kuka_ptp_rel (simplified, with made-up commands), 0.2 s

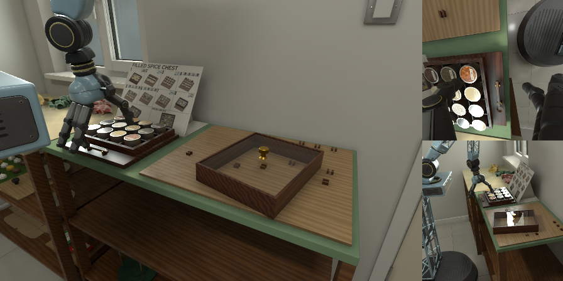R joints -2 38 39 144 -100 29 -52, 410 237 117, 18 1 -98, -98 -6 -18, 132, tips 0 -79 176, 30 121 161, 0 76 178, -30 124 157. Torso joints 577. Base. Camera 94 -456 381, 69 60 -40, 66 -76 0

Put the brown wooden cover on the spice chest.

PTP_REL {A1 5.17, A2 -1.97, A3 -3.21, A4 -0.89, A5 5.17, A6 -3.88, A7 -6.51}
GRIP(117.3)
SET_thumb({thumb_x 0.0, thumb_y 3.7, thumb_z 0.5})
SET_middle({middle_x 0.0, middle_y -6.9, middle_z 0.4})
